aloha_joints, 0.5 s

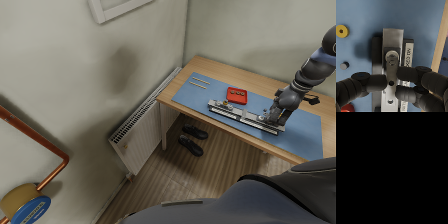R joints 17 115 -33 137 -63 6 -9, 389 -573 78, 0 0 -100, -73 69 0, 10, tips 0 -17 158, 15 14 160, -15 15 159. Torso joints 536. Base. Camera 138 -16 606, 60 -17 -78, -26 -96 1
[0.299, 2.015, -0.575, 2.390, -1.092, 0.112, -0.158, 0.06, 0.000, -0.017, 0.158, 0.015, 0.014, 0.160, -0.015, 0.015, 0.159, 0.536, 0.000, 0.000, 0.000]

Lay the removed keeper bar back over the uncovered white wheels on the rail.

[0.289, 2.000, -0.586, 2.387, -1.086, 0.089, -0.161, 0.00, 0.000, -0.010, 0.154, 0.015, 0.008, 0.157, -0.015, 0.009, 0.156, 0.536, 0.000, 0.000, 0.000]
